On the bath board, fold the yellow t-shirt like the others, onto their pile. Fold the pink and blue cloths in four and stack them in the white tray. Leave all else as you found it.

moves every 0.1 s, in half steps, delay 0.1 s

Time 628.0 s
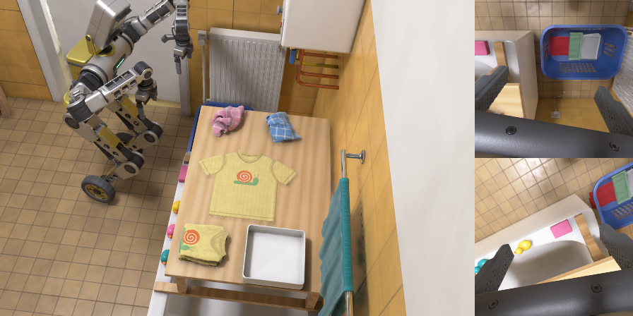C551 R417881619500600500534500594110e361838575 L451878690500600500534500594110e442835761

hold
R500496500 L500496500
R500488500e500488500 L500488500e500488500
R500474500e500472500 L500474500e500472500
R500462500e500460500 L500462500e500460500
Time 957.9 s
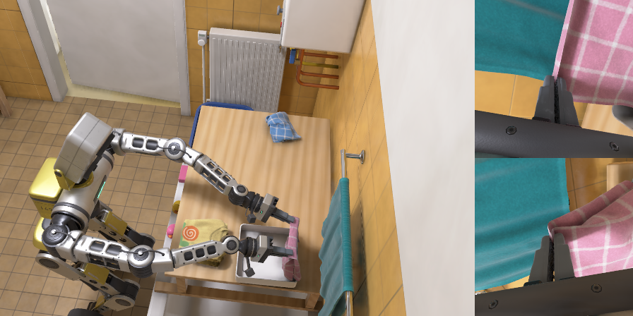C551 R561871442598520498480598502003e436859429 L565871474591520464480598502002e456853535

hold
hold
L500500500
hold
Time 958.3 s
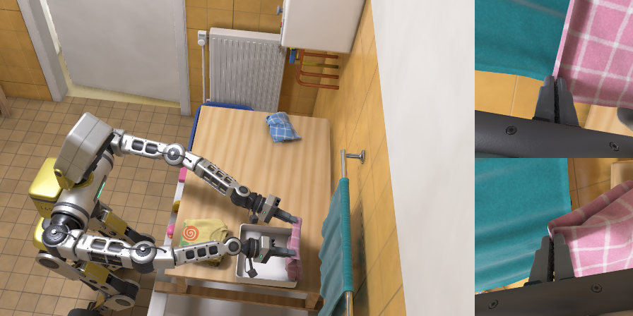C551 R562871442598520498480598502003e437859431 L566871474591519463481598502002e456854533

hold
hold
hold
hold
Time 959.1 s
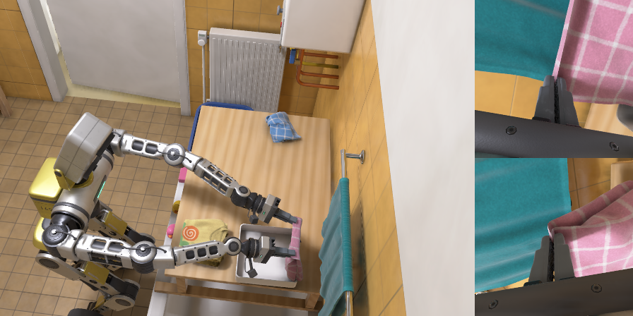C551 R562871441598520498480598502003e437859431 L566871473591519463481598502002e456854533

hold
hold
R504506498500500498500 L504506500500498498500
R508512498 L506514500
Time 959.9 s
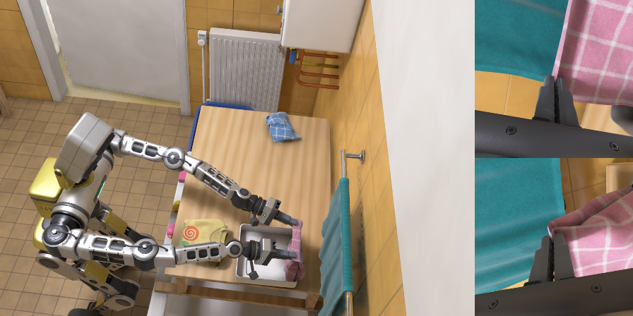C551 R562875441597522498478597502003e437861432 L566876473591521464478598503002e455857532

R476514503503502518500 L476512505501498518500
R476512501503500518500 L476512503503500520500
R478510501501498518500 L478512503503500520500
R480510503501500520500 L480510503503500520500
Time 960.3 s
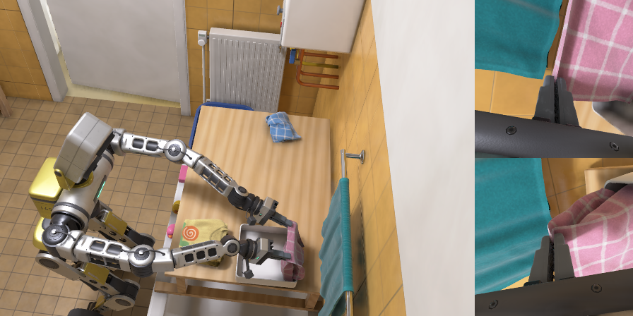C551 R557878442594535498465594504003e436858426 L561878474587534465465594504002e456851537

R478512503501500520500 L478512503503500520500
R478512503503500518500e499482490 L478514503501500518500
R478516501503500518500 L476516503501500518500
R476518501501500518500 L476518503503500518500
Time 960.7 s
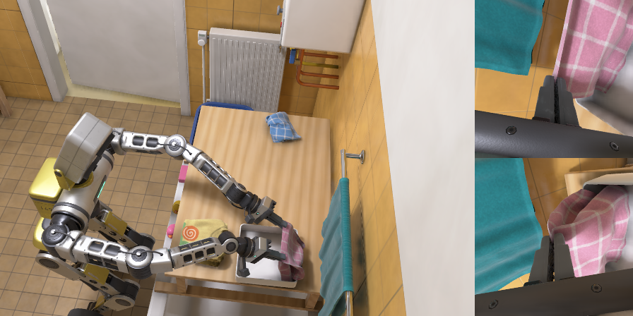C551 R553881442588548499452588506003e435855424 L556881474581547465452588505002e457848540

R480516501501500516500 L480516503503500516500
R486512501501500512500 L486512501501500512500
R492508502 L494508502
hold
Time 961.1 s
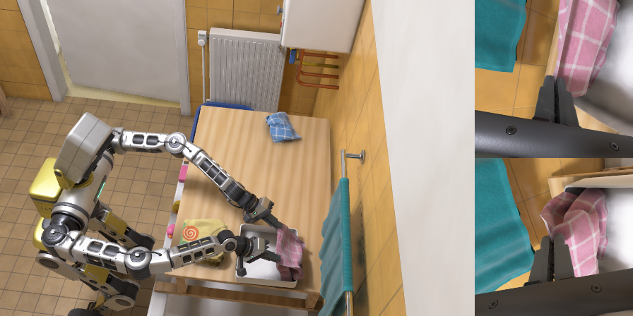C551 R549884443583555499445583506003e434854423 L553884475577554466445583506002e457848541

hold
hold
hold
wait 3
R498492500498500496500 L496490500500500496500
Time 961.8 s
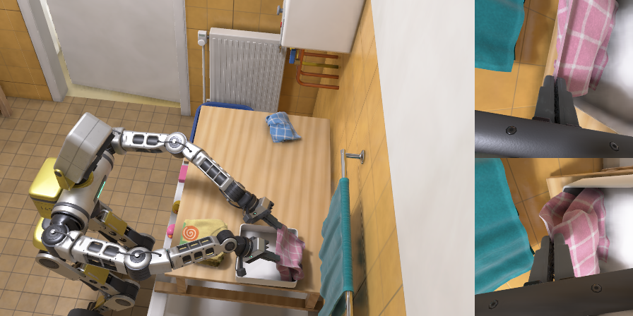C551 R549884443583555499445583506003e434854422 L553884475577554466445583506002e457848541

R496484500498500492500 L494482502499500490500
R490474499499500486500 L492472502499500486500
R488470501499500482500 L488470501497500482500e493462520
R486468501499500480500 L486468501497500480500
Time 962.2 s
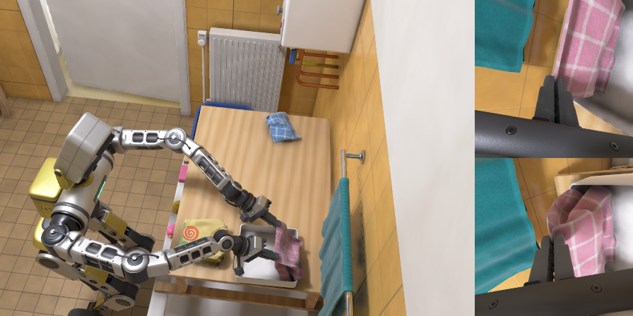C551 R548879443588547498453588505003e432853417 L551879475582546465453588505002e456842545

R486470503499500480500 L486470503497500480500
R486474503497500480500 L486474503497500480500
R486478501497500480500 L484478501497500480500
R486484501499500484500e489524475 L488480501499500482500
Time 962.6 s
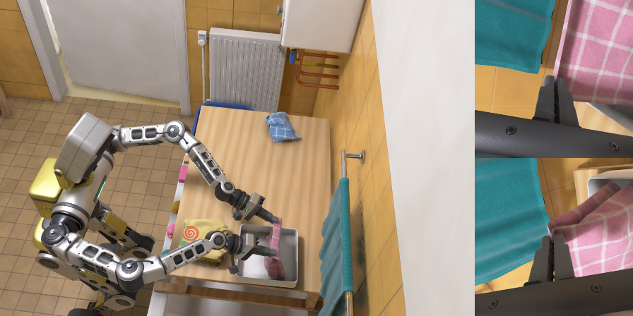C551 R544873443595532498468595503003e429853411 L547873475588531464469595503002e456839550

R490488501499500488500 L492486500499500488500
R496492500498500492500 L496494500498500494500
hold
hold
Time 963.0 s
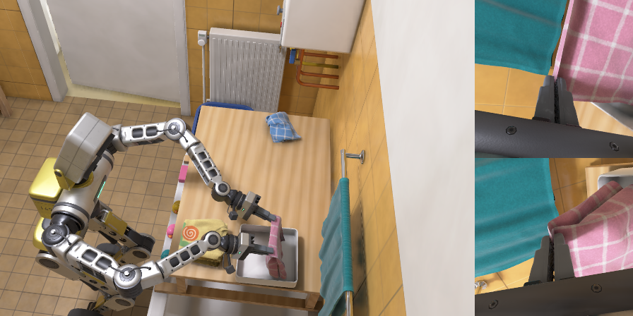C551 R543871443596527498473596503003e428856408 L546871475589527464473596503002e456840552

hold
hold
hold
hold
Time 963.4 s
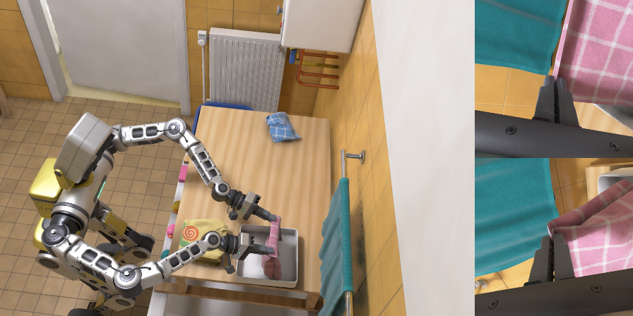C551 R543871444596527498473596503003e428856408 L547871475589527464472596503002e456840552

hold
hold
hold
hold
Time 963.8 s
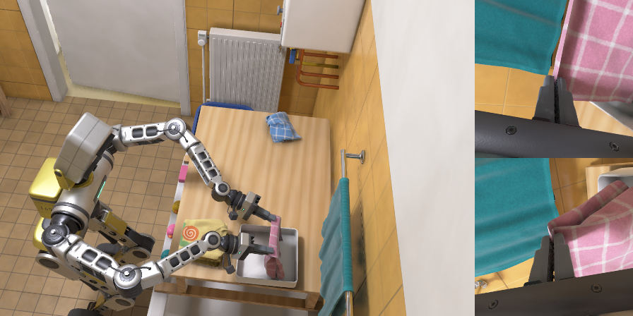C551 R543871444596528498473596503003e428856408 L547871475589527464472596503002e456840552

hold
hold
hold
hold
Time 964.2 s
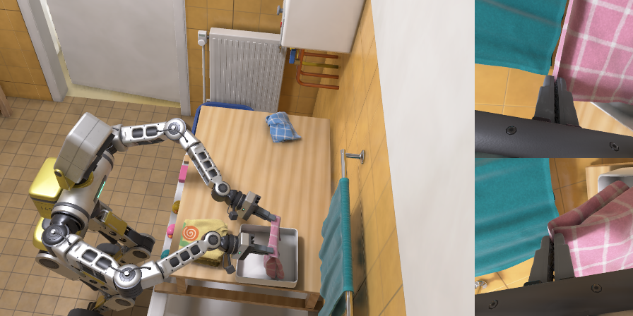C551 R543871444596528498473596503003e428856408 L547871475589527464472596503002e456840552

hold
hold
hold
hold
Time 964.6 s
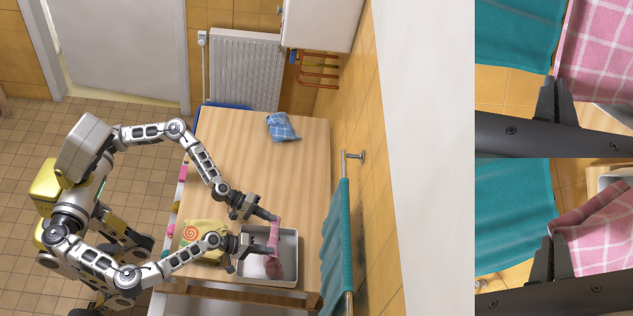C551 R543871444596528498473596503003e428856408 L547871475589527464472596503002e456840552

hold
hold
hold
hold
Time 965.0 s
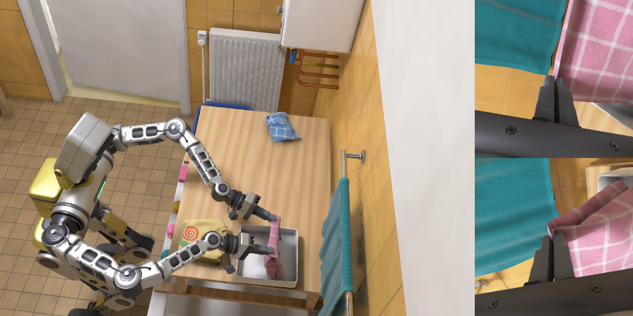C551 R543871444596528498473596503003e428856408 L547871475589527464472596503002e456840552

hold
hold
hold
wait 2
R524500497e513512521 L524498497500500498500
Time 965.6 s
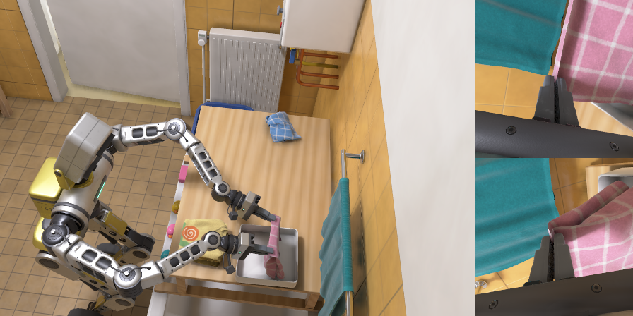C551 R543871444596528498473596503003e428856408 L547871475589527464472596503002e456840552

R548500495500500498500e524520541 L548498495e508534470
R560504496 L560502494500500498500e506540458
R558500495500500496500 L560502496500500496500
R558498495 L558498495
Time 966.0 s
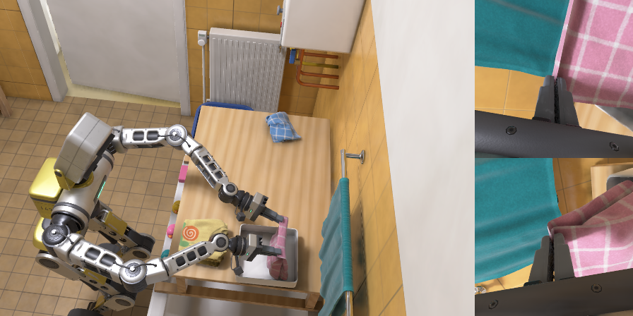C551 R553872443596527498473596503003e433858419 L557872474590526464474596503002e457847543

R540502496 L538502494
R494510502502500504500 L492510500500500504500
R452520503501500512500 L454518505501500512500e501462546
R436524502501500514500e472492424 L438522506501500514500
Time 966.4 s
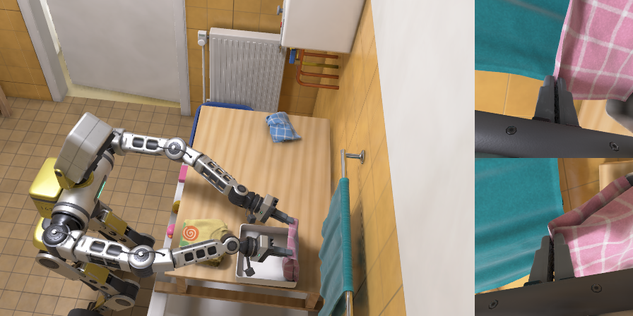C551 R555874443595530498470595504003e434859420 L558874474589528464471596503002e457847542

R434526506501500514500 L436528506503500516500
R442552507503500522500 L442550507503500522500
R456598505504500534500 L456596505504500534500
R474610502504500536500 L474610502504500534500
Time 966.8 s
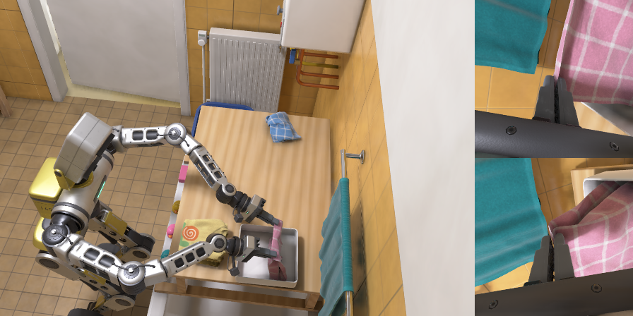C551 R543882444591541499459591505003e430860411 L547882475584540464459591505002e457843549

R490568501e506510506 L490566499501500520500
R496516500500500506500 L496516500
hold
hold
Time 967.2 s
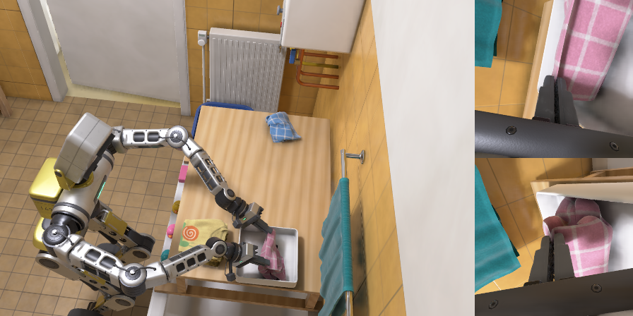C551 R541894444585553499447585506003e430861412 L545894476578551465447585506002e457846548

hold
hold
R502490500 L502490500
R506478500500500498500 L506478500500500498500
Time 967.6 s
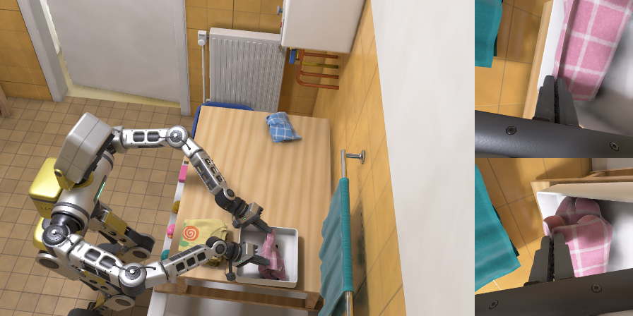C551 R542893444585553499447585506003e430860412 L545893476579551465447585506002e457846548

R512468501500500496500 L512466499500500496500
R516462499498500494500 L518464497500500494500
R524464497498500492500 L524466497500500492500
R530468496498500492500 L530470498499500490500
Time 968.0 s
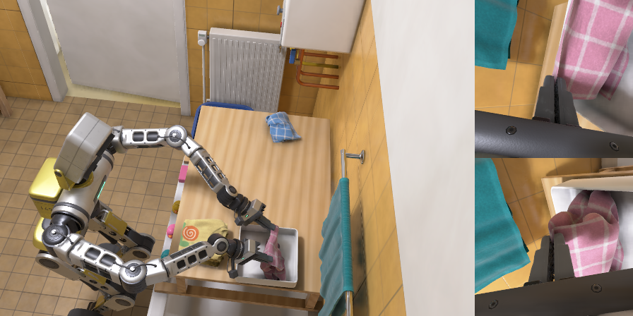C551 R545886444587549499451587506003e431858415 L549886475581548465451587506002e457844547

R536478496499500488500 L536476496499500488500
R540484494499500484500 L540484496499500486500
R538492496499500482500 L538490494499500484500
R536494496497500480500 L536496496497500480500
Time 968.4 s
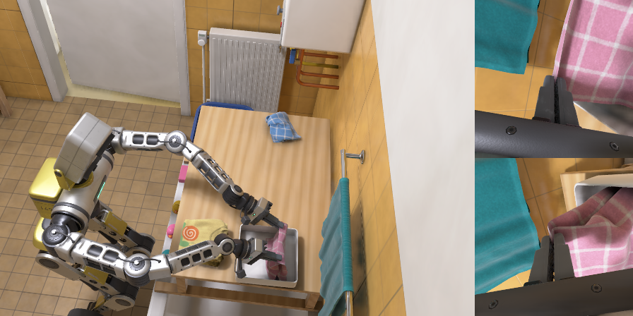C551 R553882443592540499460591505003e434860421 L557882474585539465460591505002e457849541

R534498496497500480500 L534498496497500478500
R530500496497500480500 L532500498497500480500
R524498497499500484500 L524500497499500484500
R516498499499500488500 L516498499499500488500
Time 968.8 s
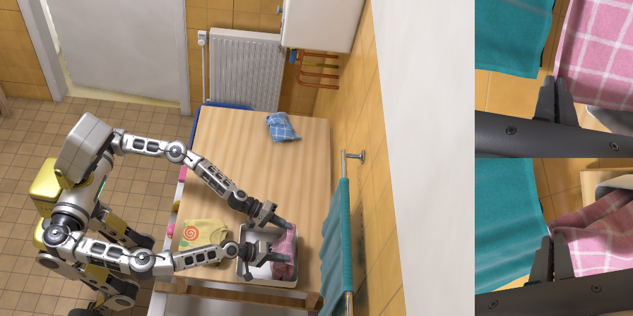C551 R560882442596526498474596503003e436864428 L563882473590525464474597504002e456856536

hold
R502500500
L500500498
hold
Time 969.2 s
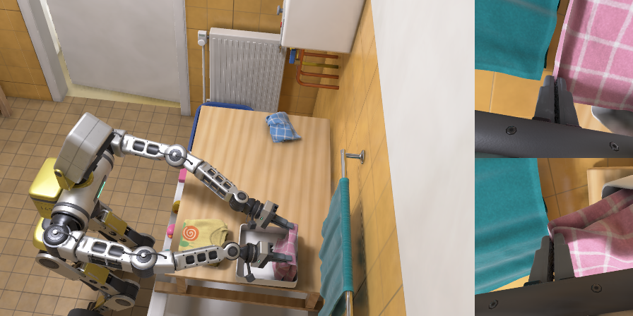C551 R560882442597525498475597502003e436865429 L564882473590524464476597503002e456858535

hold
hold
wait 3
R496498500 L494498502
R488496501502500502500 L488496501500500502500
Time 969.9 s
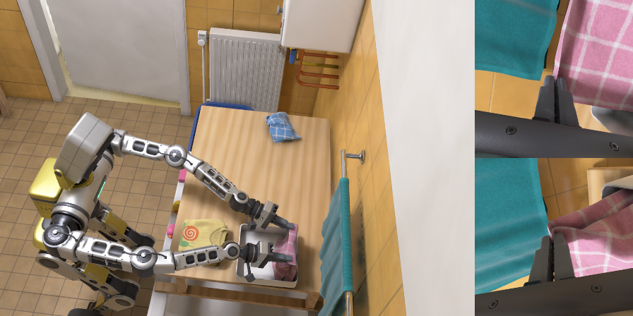C551 R560882442597525498475597502003e436865428 L564882473590524464476597503002e456857535

R480494501502500504500 L480492503500500504500
R474492502502500506500e490484461 L474490502500500506500e502462530
R474488502500500506500 L474490504502500508500e500460526
R474488502502500506500 L474488504502500508500
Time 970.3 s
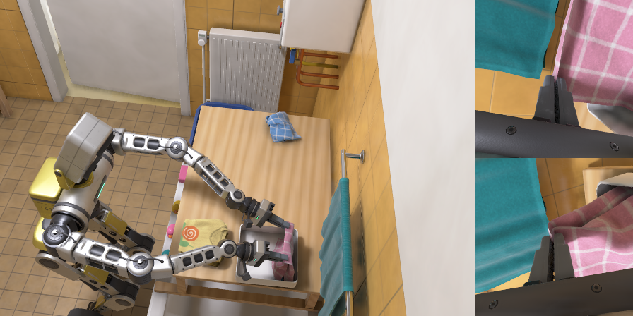C551 R555880442596528498472596503003e434862421 L559880474589527464472596503002e457850541

R474490502502500508500 L474490502500500508500
R476488503 L476488503500500506500
R476486503500500506500 L476486503502500506500
R476486503502500506500 L476484503502500506500
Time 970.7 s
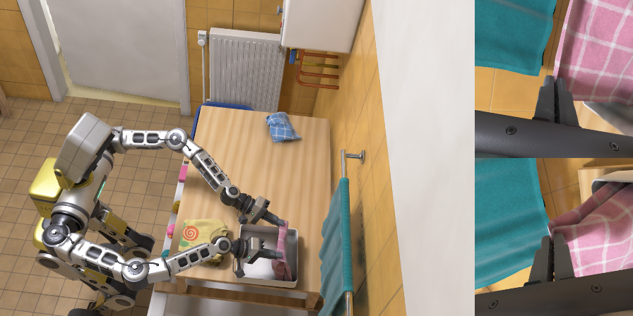C551 R550878443594533498467594504003e432859415 L553877475588532464467594504002e457845546

R476482501502500506500 L478482503502500506500
R478482503500500506500 L478484503
R484484501 L482486503500500504500
R488488501500500502500 L488488501
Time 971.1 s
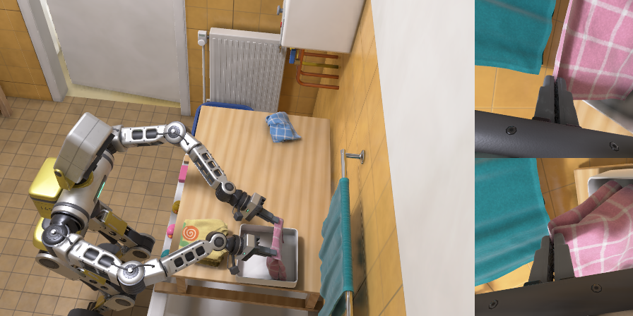C551 R545874444593536498464593504003e430856411 L549874475586535464464593504002e456840549

hold
hold
hold
L500500500
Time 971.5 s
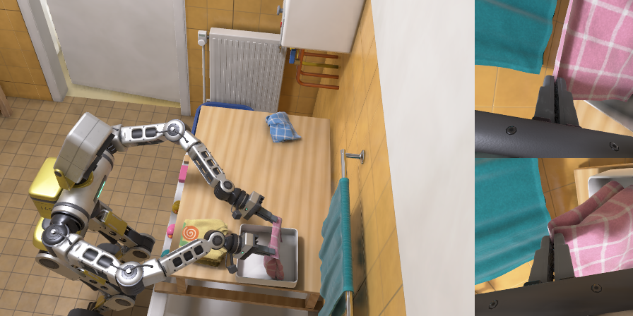C551 R544873443593537498463593504003e429856411 L548873475586536464463593504002e456839550

hold
hold
hold
hold
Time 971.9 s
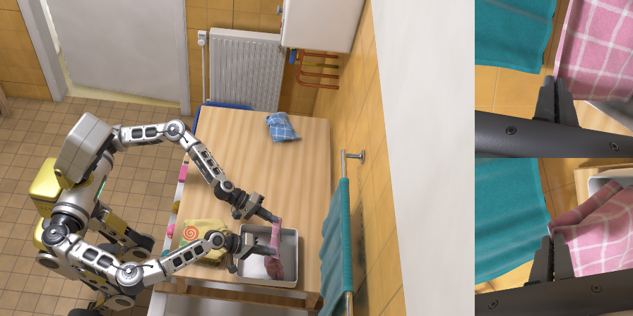C551 R544873443593537498463593504003e429856411 L548873475586536464463593504002e456839550

hold
hold
hold
hold
